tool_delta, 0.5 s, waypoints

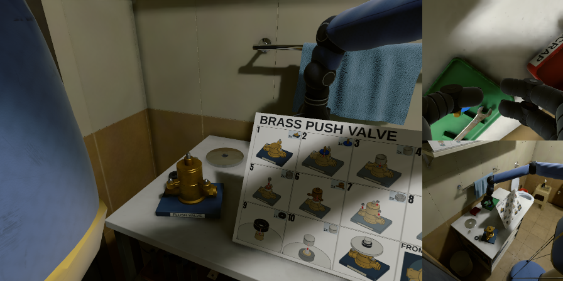R 282 405 745, 6 98 19, -32 -16 93, 19, tips 0 -23 158, 15 18 159, -15 19 160. Camera 1276, -2 42 91, 100 4 0

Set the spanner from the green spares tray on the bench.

R456461506498498524500t500501501i500502501m500502501
